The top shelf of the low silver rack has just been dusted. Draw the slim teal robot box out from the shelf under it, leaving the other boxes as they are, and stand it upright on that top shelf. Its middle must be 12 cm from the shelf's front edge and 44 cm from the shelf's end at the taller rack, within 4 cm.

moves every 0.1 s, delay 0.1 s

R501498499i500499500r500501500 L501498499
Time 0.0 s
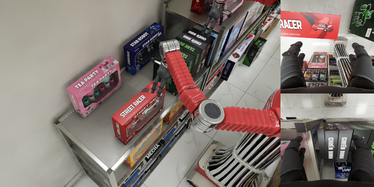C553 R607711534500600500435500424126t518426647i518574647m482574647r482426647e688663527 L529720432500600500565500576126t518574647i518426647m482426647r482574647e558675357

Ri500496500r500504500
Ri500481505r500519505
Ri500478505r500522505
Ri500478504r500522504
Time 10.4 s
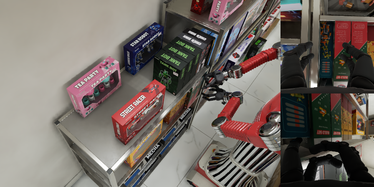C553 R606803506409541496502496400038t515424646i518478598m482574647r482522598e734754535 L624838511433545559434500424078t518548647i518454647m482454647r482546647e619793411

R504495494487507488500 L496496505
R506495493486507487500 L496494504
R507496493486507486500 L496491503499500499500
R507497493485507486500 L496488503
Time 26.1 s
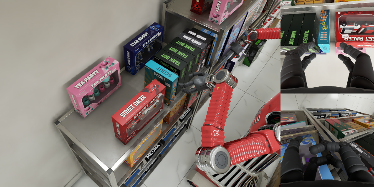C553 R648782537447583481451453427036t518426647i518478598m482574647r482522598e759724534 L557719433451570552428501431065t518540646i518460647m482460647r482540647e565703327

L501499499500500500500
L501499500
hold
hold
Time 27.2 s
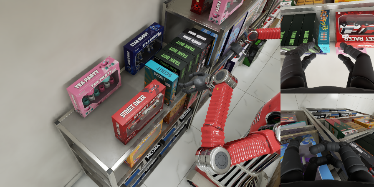C553 R648782537447583481451453427036t518426647i518478598m482574647r482522598e759724534 L558719433451570552427501431065t518540646i518460647m482460647r482540647e565703327

done
